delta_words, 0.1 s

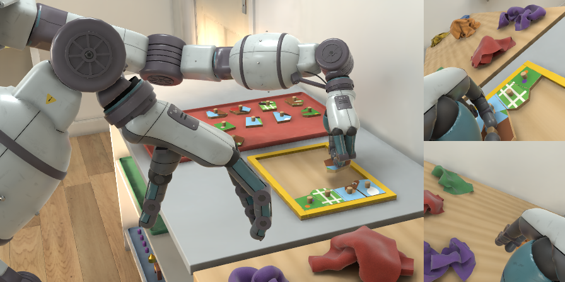R -30 391 636, 0 100 0, 99 0 -12, 119, tips 21 -14 152, 30 130 154, 6 130 155. L 269 607 1202, 1 100 -6, -10 6 99, 0, tips 24 -43 132, 28 -70 135, 9 -56 78. Base. Camera 654, -2 41 91, 100 4 0

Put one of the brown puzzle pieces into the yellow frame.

R right 0 tipaway 0 L left 1 down 7 near 16 cw 9t502492496i501508496m500500500
